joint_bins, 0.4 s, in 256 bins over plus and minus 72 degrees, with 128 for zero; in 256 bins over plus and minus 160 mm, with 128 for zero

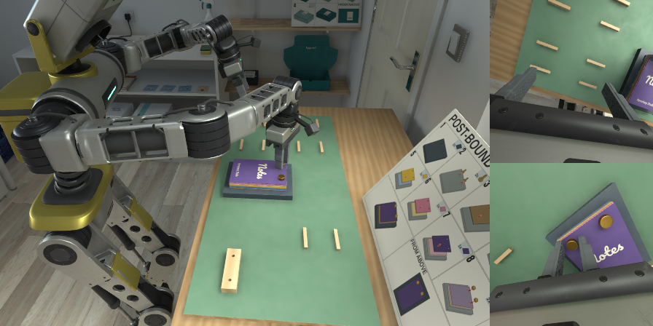R joints 95 7 -99 63 -82 85 88, 527 -18 60, 0 0 -100, -55 -84 1, 25. L joints 87 55 -70 119 -101 97 60, 443 214 157, 34 0 -94, -2 -100 0, 110. Torso joints 407. Base. Camera 394 -793 615, 3 81 -58, 100 -5 -2

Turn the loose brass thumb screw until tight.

126 128 131 128 125 130 37 57 128 128 128 128 128 128 128 255 128 128 128 128
